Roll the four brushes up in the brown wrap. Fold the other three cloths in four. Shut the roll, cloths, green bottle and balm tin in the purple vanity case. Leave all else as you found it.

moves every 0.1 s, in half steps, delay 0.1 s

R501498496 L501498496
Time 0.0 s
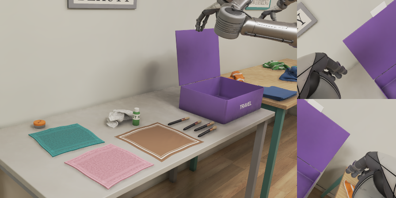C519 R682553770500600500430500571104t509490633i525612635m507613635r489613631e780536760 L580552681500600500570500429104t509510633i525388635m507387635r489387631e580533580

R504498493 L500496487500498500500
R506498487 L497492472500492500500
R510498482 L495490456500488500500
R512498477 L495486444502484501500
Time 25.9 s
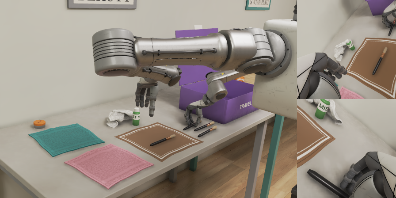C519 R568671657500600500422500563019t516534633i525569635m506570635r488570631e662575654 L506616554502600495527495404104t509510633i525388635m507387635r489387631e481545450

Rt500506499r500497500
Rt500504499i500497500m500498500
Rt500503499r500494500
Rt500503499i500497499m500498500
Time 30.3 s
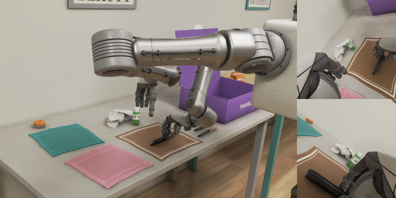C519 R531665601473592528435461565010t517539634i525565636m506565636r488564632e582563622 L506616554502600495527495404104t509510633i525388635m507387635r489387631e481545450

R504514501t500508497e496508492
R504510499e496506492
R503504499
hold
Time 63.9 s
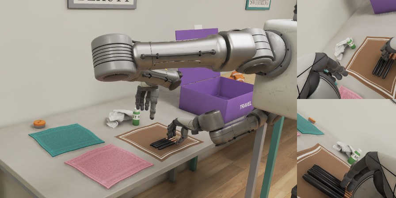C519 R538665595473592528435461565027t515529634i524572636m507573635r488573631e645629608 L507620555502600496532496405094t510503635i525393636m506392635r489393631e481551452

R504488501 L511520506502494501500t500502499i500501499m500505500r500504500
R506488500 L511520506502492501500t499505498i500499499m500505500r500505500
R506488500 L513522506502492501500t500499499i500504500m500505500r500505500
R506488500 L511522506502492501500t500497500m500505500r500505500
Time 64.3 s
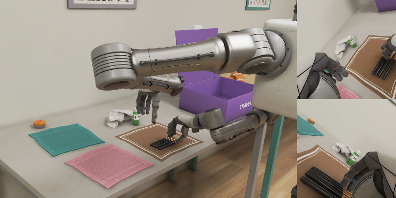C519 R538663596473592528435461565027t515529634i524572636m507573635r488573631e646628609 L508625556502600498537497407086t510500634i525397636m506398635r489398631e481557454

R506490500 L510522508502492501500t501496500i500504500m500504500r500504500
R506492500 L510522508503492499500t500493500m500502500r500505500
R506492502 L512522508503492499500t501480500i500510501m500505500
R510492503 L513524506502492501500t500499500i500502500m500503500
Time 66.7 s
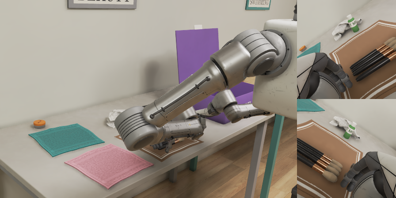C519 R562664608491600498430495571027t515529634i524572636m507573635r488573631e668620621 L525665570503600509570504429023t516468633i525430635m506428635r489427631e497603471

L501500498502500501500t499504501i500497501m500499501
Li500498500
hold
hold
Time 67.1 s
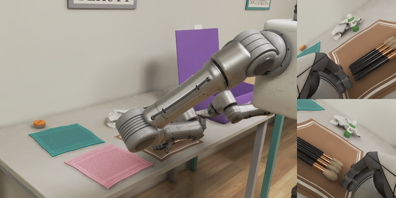C519 R562665608491600498430495571027t515529634i524572636m507573635r488573631e668620621 L525665570502600509570505429026t515470634i525428635m506427636r489427631e497604471

hold
R501498498
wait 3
R501504498 L502502501
R501508498 L500506500
R501512498 L500512500
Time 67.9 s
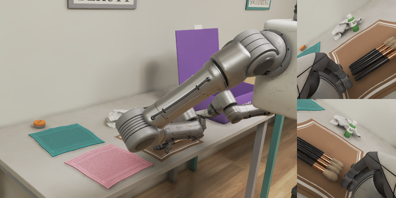C519 R562666608491600498430495571027t515529634i524572636m507573635r488573631e668621621 L525665570502600509570505429027t515471634i525428635m506427636r489427631e497604471

R501514498 L501516498
R502516501e497498501 L503516499
R502516501 L502514501
R502512501 L502512501
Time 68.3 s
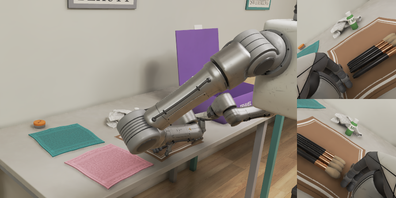C519 R562669608491600498430495571027t515529634i524572636m507573635r488573631e668621621 L525669570502600509570505429027t515471634i525428635m506427636r489427631e499605471

R501508498 L503510499
R501504498
Lt500501500
hold
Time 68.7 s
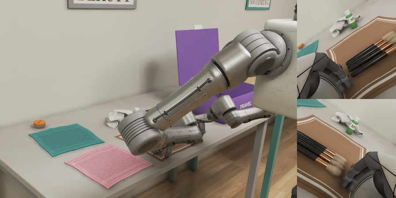C519 R562670608491600498430495571026t515530634i524572636m507573635r488573631e668621620 L525670570502600509570505429026t515470634i525428635m506427636r489427631e499606471

Rt500499501 Lt500502500
Rm500499500 Lt500501500i500501500m500501499
L500504500
R500504500t500501501i500498500m500498500r500498500 Lm500502500r500501500
Rt500504499i500496499r500495500 Lt500499500m501500500r500504500
R499504502t500501500i500499500r500498500 L500504500t501491498i500505499m500502499r500506500
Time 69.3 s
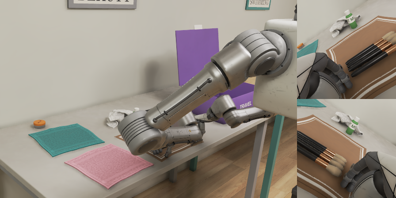C519 R562670608491600497430495571024t515530635i524570636m507571635r488571631e668621620 L525670570503600509570505429026t515471634i525428635m506429635r489428631e499606471

Lt500499501i500501500m500501500r500501500
Lt500496500i500502500m500502500r500501500
Lt500490497i499506498m500504499r500503500
Rt500502500i500498500m500498500r500499500 Lt500502501i500501500m500501500r499500500
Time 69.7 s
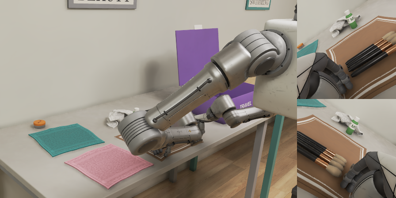C519 R562670608491600497430495571024t515531634i524570636m507571635r488571631e668621620 L525670571503600509570505429016t516464633i524432635m506431635r489432631e499606471

Rt500503499i500497499m500499499r500496500 L500502500t499501500r500502500
R500504500t501509498i500494498m500497499r500494500 L500500500t499496499i500502500m500501500r500502500
R499504502t500502500i500498500m500497500r500498500 L498500499t501485495i499509497m500504498r500504500
R499502502t500503500i500498500m500499500r500497500 L498500499t502478492i499513496m500507498
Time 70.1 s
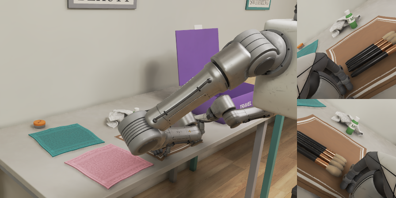C519 R561670608491600497430495571014t516537633i524566635m507568635r488566631e668621620 L524671571502600509570505429006t518457631i524437634m506433634r489435631e499606471

R499500502t500510497i499494498m500497499r500497500 L499500502t501483493i499510496r500502500
R499502502t502522492i499487495m499494497r500496500 L499498502t499492497i499506498r500502500
Rt502523491i499487496m499493498 L499498502t497515506i501494503m500496503r500501500
R499498502t501515493 Lt498512506i501498503m500499503r500502500
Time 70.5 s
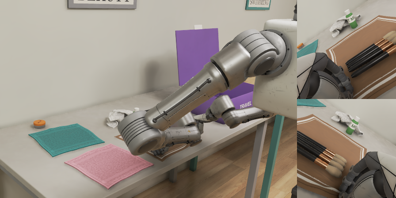C519 R561671609491600498430495571000t519548630i525560633m506562633r488562631e668621620 L524671571502600509570505429000t519451630i524439634m506438633r489437631e499606471

Rt500513494i498490496m500497499r500498500 L500498500t498509504i501499502m500501502
Rt500512495i498489496m500497499r500497500 Lt499501501i500501500m500498501r500502500
Rt500512495 L500502500t501489497i499507497m500502499r500504500
Rt500513495i498488496m500497500r500498500 Lt502480493i498511496m500504498
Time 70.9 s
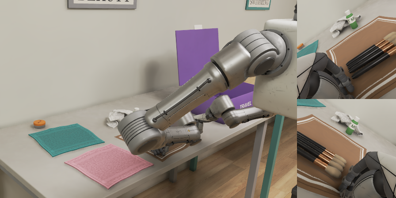C519 R561671609491600498430495571000t519551629i525560634m506559632r488560631e668621620 L524670572502600509570505429002t517456633i525439635m506438635r489440631e499605472

R500498500t500513494i498487495m500496499r500498500 Lt502476489i498513494m500507497
Rt500514494m500496499r500498500 Lt502481491
R500498500t501515493i498486495m500496499r500498500 L500498500t501483491i498512495
Rt501515493i497487495r500498500 Lt501483492
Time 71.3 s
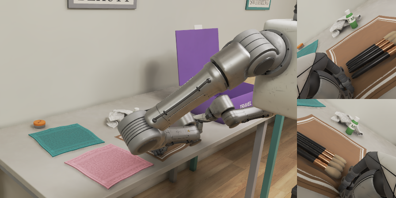C519 R561671609491600498430495571000t519551630i526559634m506558633r488557631e667621621 L523671572502600509570505429000t519449631i525440634m506443633r489442631e499606472

Rt501515493i497487495m500496499 Lt498509504i500497502m500497503r500501500
Rt501514493i496485494m500497499r500498500 Lt499506504i500501501m500500503r500505500
Rt501514493 Lt499503503i500503501m500501502
Rt501514493 Lt500499501i500505500m500503501r500505500
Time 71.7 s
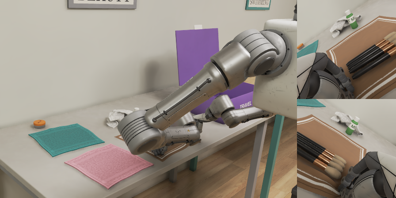C519 R561671609491600498430495571000t519552630i525559635m506555632r488555631e667621621 L523670572502600510570505429000t518453634i525440636m506443635r489446631e499605472

Rt501515493 Lt500497501i500506500m500504501
Rt501515493 Li500507499m500505500
Rt501515493 Li500508498m500505500
Rt501515493i497484493r500499500 Lt502486495i498510496m500504498
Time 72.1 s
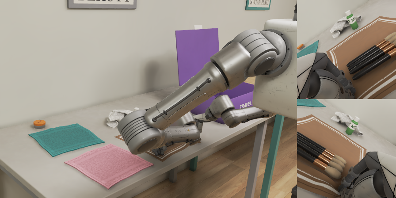C519 R561671609491600498430495571000t519553630i525560635m506555632r488555631e667621621 L523670572502600510570505429000t518454636i526443636m507446636r489449631e499605472

Rt501515493m500498499 Lt503475490i496515494m499507496
Rt501515493 Lt504467485i495518492m499509495
Rt501515492 Lt504469486
Rt501515492 Lt503470486
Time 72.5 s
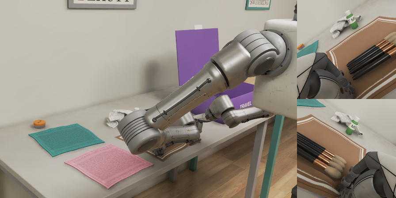C519 R561671609491600498430495571000t519553630i526560635m506554632r488554631e667621621 L523670572502600510570505429000t518450635i520441637m506449635r489449631e499605472

Rt501515492i496483493 Lt504470486i501522491
Rt501515493 Lt504470486i502522491
Rt501515493m500498500 Lt504470486
Rt501515493 Lt503470486m500505497
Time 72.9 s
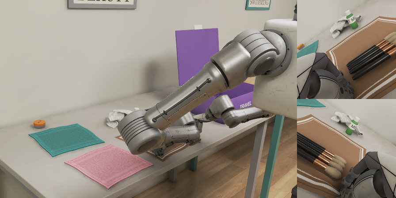C519 R561670609491600498430495571000t519553630i524560636m506554632r488554631e667621621 L523670572502600510570505429000t519449635i524441637m506450634r489449631e499605472

Rt501515492m500498499r500499500 Lt503471487
Rt501516492i498482492m500497499 Lt503472487
Rt501516492 L503500499t503472487
Rt501516492 L503494499t503472486
Rt501516492i495483493 L503488497t503474488i496520492m499503498r500499500
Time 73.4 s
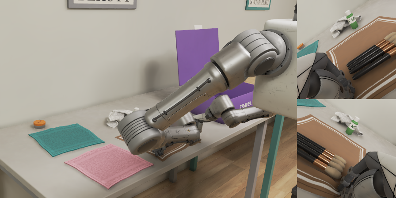C519 R561671609491600498430495571000t519554630i527559635m506553632r488553631e667621621 L523670572502600509570505429000t519449634i525441637m506450634r489449631e499605472

Rt501516492 L503484497t501488494i498511495m500498499r500496500e492490506
Rt501515492 L503488497t500500499i499507497m500496501
Rt501516492r500499500 Lt499509500i501500499m501491502r500493500
Rt501516492i497481492 Lt499506500i500503498m500495502r500498500
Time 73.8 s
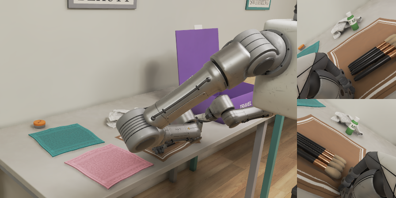C519 R561670609491600498430495571000t519553630i525560636m506552632r488553631e667621621 L523668571502600509570505429000t518451634i525441636m506448633r489444631e498604472

Rt501516492 L505498497501500503500t499508500i500500499m500492502r500496500
Rt501516492 L505498497503500503500t499503501i500500499m500497501r500499500
Rt501516492i493485493m500498499 L503498497505500504500t499505500i500496500m500495500r500495500
Rt501516492 L503498499503500503500
